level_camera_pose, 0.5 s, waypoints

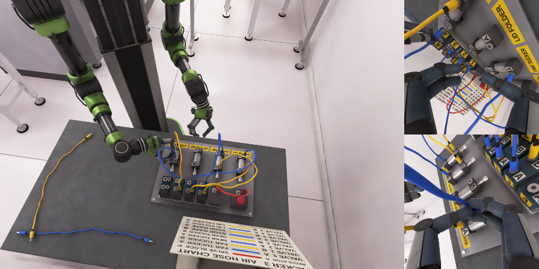R -104 959 458, 78 62 -7, -42 43 -80, 0, tips 0 -8 128, 12 4 133, -12 2 128. L 12 932 537, -14 64 -76, 79 53 31, 31, tips 0 24 129, 12 -24 130, -12 -24 130. Base. Camera 1073, 2 86 51, 100 -2 0
R474740364578562493458543420000t500500500i500500500m500500500 L503733384486564424579553531031t500500500i500500500m500500500 B500500500

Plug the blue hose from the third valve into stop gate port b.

R474743366580558490460541418000t500504497i500490494m500499500
